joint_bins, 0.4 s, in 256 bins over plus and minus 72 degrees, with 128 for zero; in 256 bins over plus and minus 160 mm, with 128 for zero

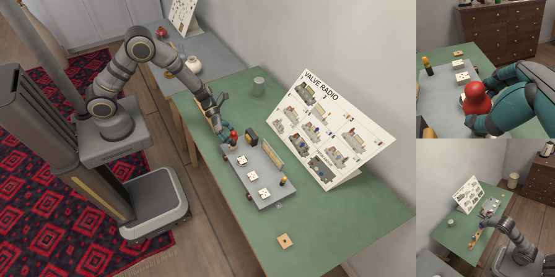R joints 6 40 -3 109 98 -55 26, 502 -240 119, 57 -49 -66, -65 -76 0, 30, tips 14 18 104, 20 60 105, 6 61 105. Torso joints 585. Base. Camera 220 -697 835, 21 55 -81, 91 -42 -5

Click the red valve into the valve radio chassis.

128 130 128 127 127 128 129 48 128 128 128 128 128 128 128 128 128 128 128 128 128
